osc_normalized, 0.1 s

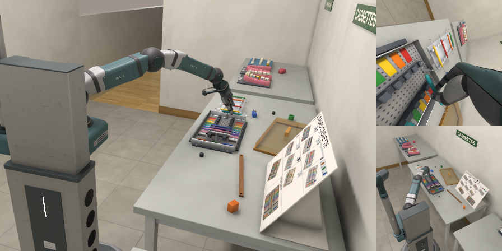R 632 -548 71, -14 -45 -88, 99 -14 -9, 0, tips 15 36 124, 16 56 125, 7 45 63. Base. Camera -912 -606 656, 90 16 -41, 21 -98 7

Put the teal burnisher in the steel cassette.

[0.000, 0.000, 0.000, 0.000, 0.000, 0.000, 1.00, 0.000, 0.000, 0.000, 0.000, 0.000, 0.000, 0.000, 0.000, 0.000, -0.135, -0.001, 0.021]
